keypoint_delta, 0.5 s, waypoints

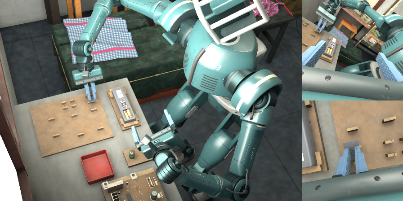R -154 1331 1004, 17 88 -44, -93 0 -36, 11. L 74 1111 742, -25 20 95, 86 -40 31, 110. Base. Camera 1358, 5 80 60, 100 -7 0

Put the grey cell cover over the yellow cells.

R521454494497500498505500501 L500499500 B500500500
